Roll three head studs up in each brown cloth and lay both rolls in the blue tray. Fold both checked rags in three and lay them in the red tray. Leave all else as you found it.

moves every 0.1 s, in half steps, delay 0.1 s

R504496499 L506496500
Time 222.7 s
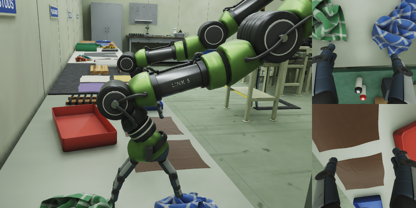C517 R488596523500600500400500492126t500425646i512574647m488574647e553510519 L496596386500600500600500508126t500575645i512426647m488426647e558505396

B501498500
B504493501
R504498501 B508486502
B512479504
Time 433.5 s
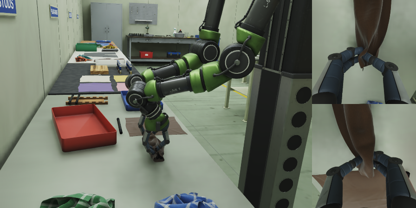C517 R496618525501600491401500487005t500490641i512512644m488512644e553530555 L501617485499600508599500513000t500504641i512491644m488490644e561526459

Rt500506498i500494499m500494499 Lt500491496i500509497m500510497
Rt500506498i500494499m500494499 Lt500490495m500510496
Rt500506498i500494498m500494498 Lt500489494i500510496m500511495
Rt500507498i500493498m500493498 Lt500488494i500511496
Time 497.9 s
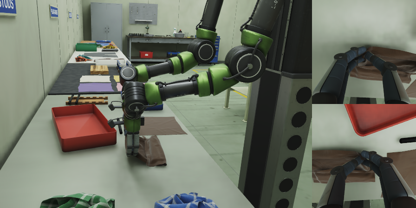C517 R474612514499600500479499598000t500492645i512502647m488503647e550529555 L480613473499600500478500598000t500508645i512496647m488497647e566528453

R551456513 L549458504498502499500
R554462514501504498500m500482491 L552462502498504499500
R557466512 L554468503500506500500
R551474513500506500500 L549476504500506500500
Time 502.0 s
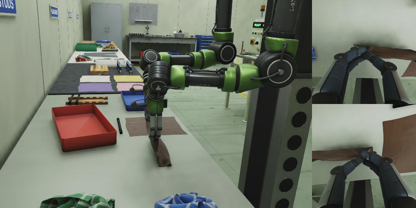C517 R497597518500600500485500599000t500491645i512502647m488503647e575530563 L501598476500600500485500599000t500508645i512496647m488497647e589531452

R552526509 L552524509
R556530510500502500500 L552528509500504500500
R556534510500502500500 L554530509
R554536509 L552532509
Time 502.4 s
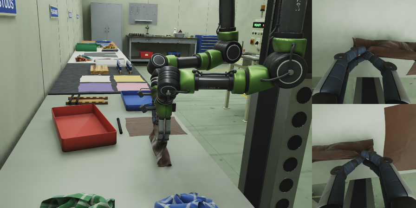C517 R504600519500600500486500599000t500491645i512502647m488503647e580530565 L508602478500600500486500599000t500508645i512496647m488497647e594531451

R550538508500504500500 L550534508500502500500
R544538508 L546536507
R542540507 L542536507
R536540506500502500500 L536538506500502500500
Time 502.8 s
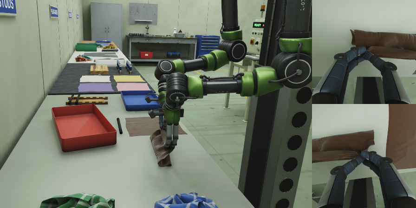C517 R511606520500600500488500599000t500491645i512502647m488503647e586528568 L515607479500600500487500599000t500508645i512496647m488497647e600530451

R534542507 L532538504
R528540505500502500500 L526538504500504500500
R523538506 L524536504
R520534504 L520534502
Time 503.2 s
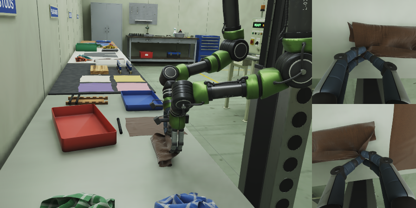C517 R516613521500600500488500599000t500491645i512502647m488503647e588528569 L520613480500600500488500599000t500508645i512496647m488497647e603530450

R518532504 L518530504
R512526502 L514524502
R508520501 L510518501
hold
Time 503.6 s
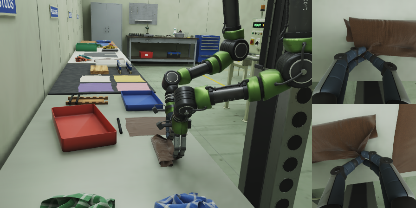C517 R518618522500600500489500599000t500491645i512502647m488503647e589527570 L523618480500600500489500599000t500508645i512496647m488497647e603530450

hold
L502502501
hold
hold
